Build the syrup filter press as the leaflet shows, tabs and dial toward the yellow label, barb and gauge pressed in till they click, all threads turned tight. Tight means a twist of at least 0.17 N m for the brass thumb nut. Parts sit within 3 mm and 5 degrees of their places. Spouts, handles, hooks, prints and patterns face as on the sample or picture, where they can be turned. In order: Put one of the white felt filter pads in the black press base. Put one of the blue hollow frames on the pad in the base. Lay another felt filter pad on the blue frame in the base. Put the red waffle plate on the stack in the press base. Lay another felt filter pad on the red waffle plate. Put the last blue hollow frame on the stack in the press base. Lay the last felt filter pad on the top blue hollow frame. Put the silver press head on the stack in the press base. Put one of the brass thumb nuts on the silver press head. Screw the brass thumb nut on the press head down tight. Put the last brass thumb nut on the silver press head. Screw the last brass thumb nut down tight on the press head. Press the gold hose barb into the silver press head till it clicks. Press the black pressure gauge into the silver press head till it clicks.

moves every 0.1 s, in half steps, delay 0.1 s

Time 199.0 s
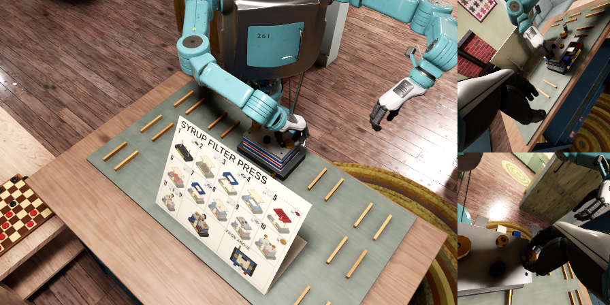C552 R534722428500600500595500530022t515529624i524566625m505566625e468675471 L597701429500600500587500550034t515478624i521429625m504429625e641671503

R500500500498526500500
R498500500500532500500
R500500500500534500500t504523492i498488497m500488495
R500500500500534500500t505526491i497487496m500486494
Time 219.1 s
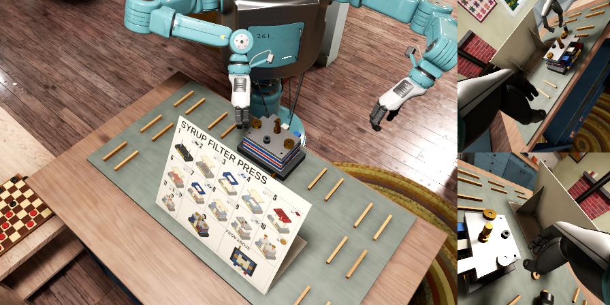C552 R498715445502600497487497401024t515529624i523568625m507568624e433650486 L597702429500600500587500550034t515478624i521429625m504429625e641671503

R384540502
R400534502502500502500e428534563
R420528503502500502500i500501500e446524554
R448518500t500499500
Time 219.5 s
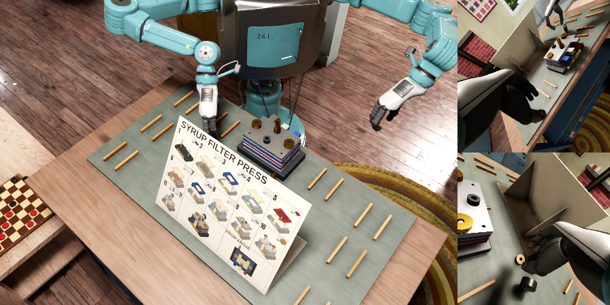C552 R476723445501600499487499401032t515524625i524570625m507570625e414659499 L597701429500600500587500550034t515478624i521429625m504429625e641671503

R468514501
R484506499
R494502500
hold
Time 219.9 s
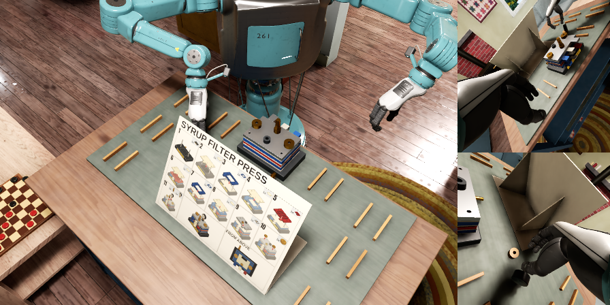C552 R469725445500600500487500401033t515523625i524571625m507570625e409661504 L597702429500600500587500550034t515478624i521429625m504429625e641671503

hold
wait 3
R489508514500498500500
R479516527
R475524537
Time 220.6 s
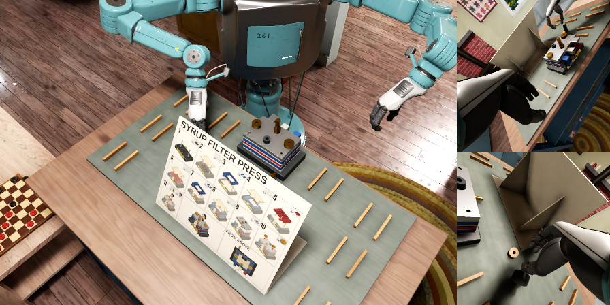C552 R469726446500600500488500401033t515523625i524571625m507570625e408662505 L597702429500600500587500550034t515478624i521429625m504429625e641671503

R475530537
R483534523
R494536510
R500534502
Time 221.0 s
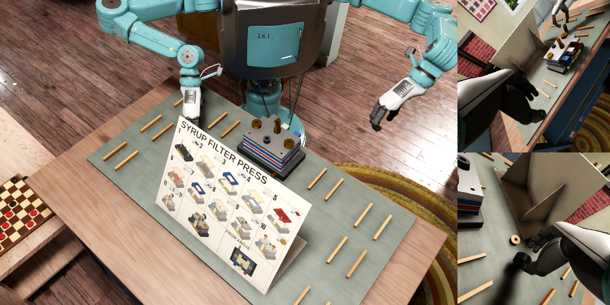C552 R464731452500600499488499401033t515523625i524571625m507570625e404667512 L597701429500600500587500550034t515478624i521429625m504429625e641671503

R500528500
R500514498
hold
R500500500
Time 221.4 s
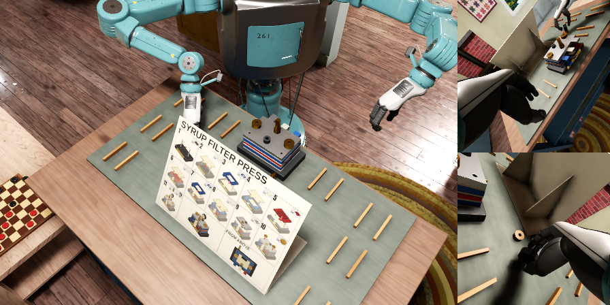C552 R464737452500600500488500401033t515523625i524571625m507570625e404669511 L597701429500600500587500550034t515478624i521429625m504429625e641671503

Rt500503500i500497500m500497500
Rt500506500i500495500m500495500
Rm500494500
Rt500505500i500495500m500494500
Rt500505500i500495500m500494500
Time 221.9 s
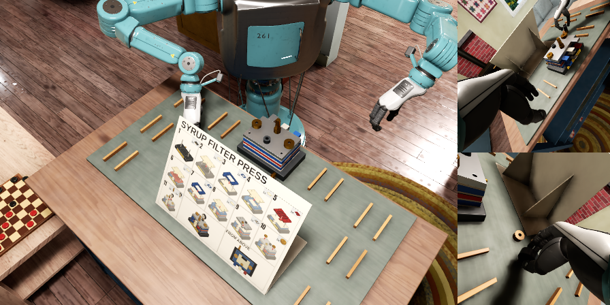C552 R464737452500600500488500401024t515528625i524567625m507566626e404669511 L597701429500600500587500550034t515478624i521429625m504429625e641671503

Rt500504500i500495500m500494500
Rt500505500i500495500m500494500
Rt499500500i500495500m500500499
Rt500506498i499498499m499496498
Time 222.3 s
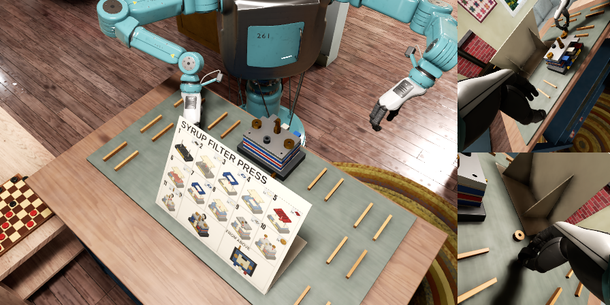C552 R464737452500600500488500401015t515531625i524561626m507560626e404669511 L597701429500600500587500550034t515478624i521429625m504429625e641671503

Rt501518494i498494497m499492496
Rt503528489i498490496m499487494
Rt503529488i498487495m499486493
hold
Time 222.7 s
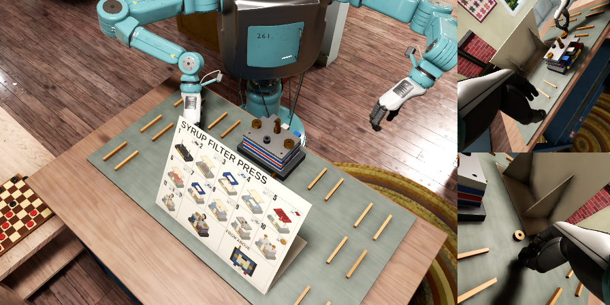C552 R464737452500600500488500401012t515533624i524560625m506560625e404669511 L597702429500600500587500550034t515478624i521429625m504429625e641671503

Rm499485493
hold
hold
R500484500
R502472500500498500500
